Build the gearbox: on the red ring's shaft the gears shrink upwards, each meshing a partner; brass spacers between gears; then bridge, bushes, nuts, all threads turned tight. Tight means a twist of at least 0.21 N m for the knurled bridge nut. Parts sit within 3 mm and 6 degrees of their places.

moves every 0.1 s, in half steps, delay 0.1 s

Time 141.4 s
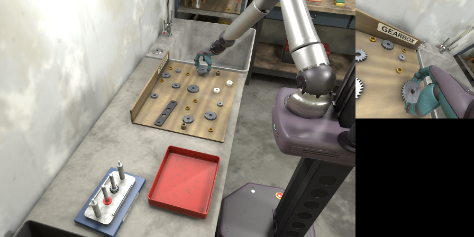C543 R534697561499600501433499574054t515511624i524580625m507580625r490541557l479540552e592575502

hold
hold
Rm499492499r499501499l500501499
R500494496
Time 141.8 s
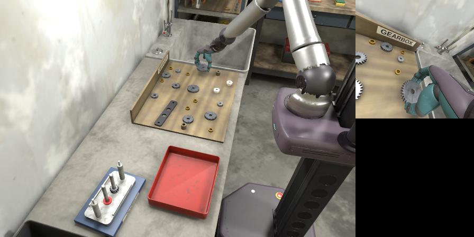C543 R534696561499600501433499574054t515511624i524580625m507580625r490541557l478541552e593575502

R497478488
R490460477500498500500
R481446455500496500500
R472442436500492500500
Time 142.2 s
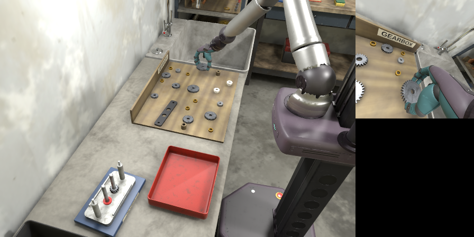C543 R533692559499600501433499574054t515511624i523580625m506580625r490542556l478542551e592571498

R462442416500488500500
R456444403500486500500
R453448395500484500500
R451452391500482500500
